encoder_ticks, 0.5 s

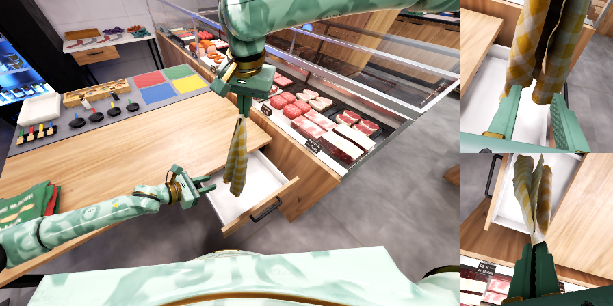R joints 125 19 -110 101 137 -95 129, 436 -68 1263, 16 -8 -98, 43 90 0, 2. L joints 32 50 -73 119 32 -22 25, 367 49 1010, 43 -78 -46, -87 -49 3, 33. Torso joints 482. Base. Head -4 52. Camera 103 -5 1513, 62 -4 -78, -7 -100 0
3465,2262,794,3193,3612,972,3516,2,2409,2614,1215,3399,2410,1800,2334,33,482,0,0,2048,2002,2635

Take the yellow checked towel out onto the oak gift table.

3465,2262,794,3193,3612,972,3517,0,2374,2567,1255,3390,2364,1820,2334,24,482,0,0,2048,2002,2635
